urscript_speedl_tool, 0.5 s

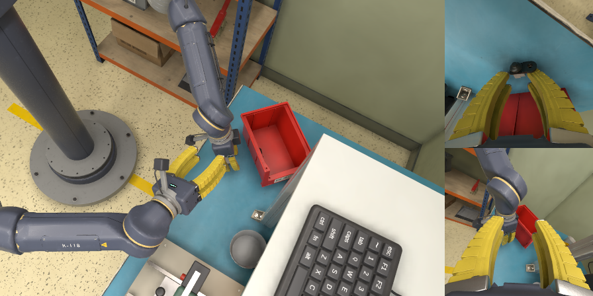R 25 782 329, 55 25 80, 81 -38 -44, 58. L 104 995 413, 29 95 -12, -4 13 99, 33. Camera 1012, 7 91 41, 100 -8 0

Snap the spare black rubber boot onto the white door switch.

speedl(in_tool([0.000, 0.000, -0.001, 0.00, 0.00, 0.00]), a=5) # right
rq_move(121) # right
speedl(in_tool([-0.034, -0.020, -0.161, 0.00, 0.00, 0.00]), a=5) # left
rq_move(141) # left
